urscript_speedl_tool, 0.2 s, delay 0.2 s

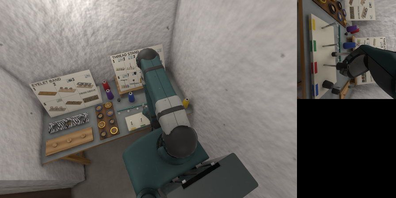R 17 901 421, 32 85 42, -80 0 60, 16, tips 15 32 124, 21 64 125, 4 61 125. Base. Camera 1021, 0 86 52, 100 0 0

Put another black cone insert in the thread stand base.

speedl(in_tool([0.073, 0.000, 0.116, 0.00, 0.00, 0.00]), a=5)
rq_move(252)
set_thumb([0.000, 0.000, 0.000])
set_index([0.000, 0.000, 0.000])
set_middle([0.000, 0.000, 0.000])
set_base([0.000, 0.000, 0.00])
